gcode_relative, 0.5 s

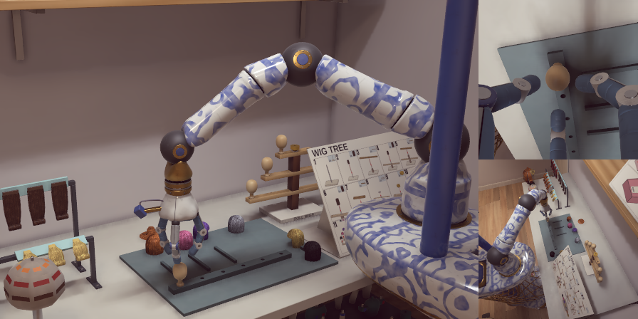R 410 442 107, 0 0 -100, 76 -65 0, 44, tips 0 -30 146, 26 15 146, -26 15 147. Base. Camera -735 1090 747, 78 -55 -30, -58 -82 1

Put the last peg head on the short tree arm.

G91 G1 X-1.6 Y1.0 Z-29.6 A0.0 B0.0 C0.0 S43.8
